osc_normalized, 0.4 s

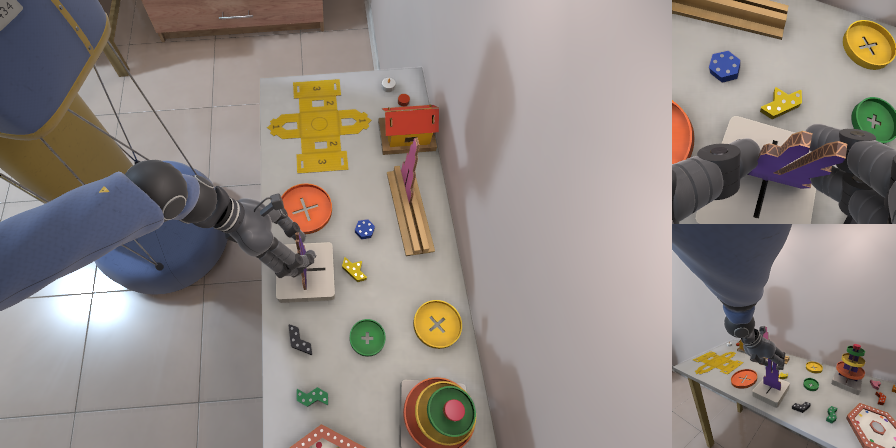R 761 -281 157, 57 14 -81, 45 -88 16, 32, tips 0 -28 176, 15 23 177, -15 31 179. Base. Camera 930 -605 1038, -11 40 -91, 97 24 -2

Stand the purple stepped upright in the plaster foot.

[0.002, -0.003, 0.016, 0.000, 0.000, 0.000, 0.50, 0.000, -0.046, 0.007, 0.000, 0.023, 0.000, 0.000, 0.075, 0.014, 0.000, 0.000, 0.000]
